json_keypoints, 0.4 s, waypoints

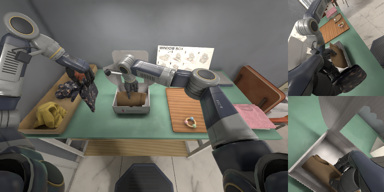R 524 93 116, -38 0 -93, 93 5 -38, 8, tips 16 32 124, 22 55 125, 4 54 125, -13 52 121, -28 53 110. L 459 281 273, -2 13 -99, -17 98 14, 17, tips 15 -28 124, 21 -59 126, 5 -60 125, -12 -60 122, -27 -58 109. Base. Head 0 49. Camera 113 2 584, 66 0 -75, 0 -100 0
{"right": {"points": [569.2, 93.0, 226.8, 511.3, 92.2, 120.9, 536.8, 93.5, 110.5], "thumb": [15.8, 32.0, 124.1], "index": [22.2, 55.2, 124.8], "middle": [4.0, 53.9, 124.9], "ring": [-12.6, 51.8, 120.8], "little": [-27.8, 52.6, 109.5]}, "left": {"points": [461.8, 265.3, 392.1, 455.7, 299.6, 275.8, 462.0, 263.4, 270.7], "thumb": [15.2, -27.5, 124.5], "index": [21.3, -59.5, 125.9], "middle": [4.6, -59.8, 124.7], "ring": [-12.2, -59.8, 121.5], "little": [-27.3, -57.7, 109.3]}, "base": [0.0, 0.0, 0.000], "head": [0.001, 0.849]}

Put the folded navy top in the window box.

{"right": {"points": [569.4, 91.2, 227.1, 514.9, 90.6, 119.7, 533.4, 91.5, 112.2], "thumb": [17.0, 50.4, 118.0], "index": [20.4, 42.9, 119.3], "middle": [4.8, 48.8, 121.8], "ring": [-12.1, 49.2, 119.5], "little": [-27.4, 53.4, 109.5]}, "left": {"points": [461.9, 265.0, 391.9, 457.0, 292.4, 274.7, 460.9, 270.4, 271.5], "thumb": [14.1, -49.6, 117.4], "index": [19.9, -45.3, 120.8], "middle": [4.5, -54.4, 122.5], "ring": [-11.8, -58.5, 120.7], "little": [-26.9, -55.6, 108.6]}, "base": [0.0, -0.2, 0.000]}
